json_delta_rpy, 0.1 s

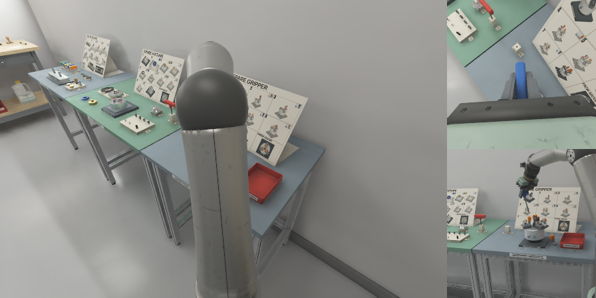R 525 -441 267, 47 -33 -82, -56 -83 0, 17. Camera -11 84 607, 51 -60 -61, -76 -65 0

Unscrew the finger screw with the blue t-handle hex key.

{"arm": {"position": {"x": -19.9, "y": 9.3, "z": 5.0}, "rotation": {"roll": -1.8, "pitch": -2.3, "yaw": -3.9}, "grip": 0.00}}
